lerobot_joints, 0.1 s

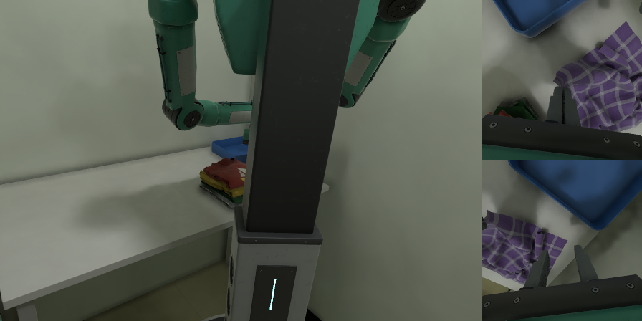R joints 43 10 -54 54 37 -83 -45, 658 -129 129, -2 -8 -100, 98 -18 -1, 38. L joints 25 0 -54 69 12 -76 41, 534 -48 81, 18 -3 -98, -16 -99 0, 2. Torso joints 920. Base. Camera -744 168 603, 92 -11 -38, -9 -99 9
{"right_j1.pos": 43.3, "right_j2.pos": 9.9, "right_j3.pos": -54.3, "right_j4.pos": 54.2, "right_j5.pos": 36.6, "right_j6.pos": -83.4, "right_j7.pos": -45.3, "right_grip.pos": 35, "left_j1.pos": 24.6, "left_j2.pos": -0.2, "left_j3.pos": -53.8, "left_j4.pos": 68.9, "left_j5.pos": 12.3, "left_j6.pos": -76.3, "left_j7.pos": 41.4, "left_grip.pos": 2, "t1.pos": 920.0, "forward.pos": 0.0, "left.pos": 0.0, "turn_left.pos": 0.0}

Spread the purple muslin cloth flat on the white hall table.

{"right_j1.pos": 41.3, "right_j2.pos": 10.8, "right_j3.pos": -54.6, "right_j4.pos": 54.1, "right_j5.pos": 35.9, "right_j6.pos": -81.4, "right_j7.pos": -45.5, "right_grip.pos": 35, "left_j1.pos": 24.7, "left_j2.pos": 2.4, "left_j3.pos": -53.7, "left_j4.pos": 73.1, "left_j5.pos": 14.2, "left_j6.pos": -77.7, "left_j7.pos": 38.2, "left_grip.pos": 0, "t1.pos": 920.0, "forward.pos": 0.0, "left.pos": -0.1, "turn_left.pos": 0.0}
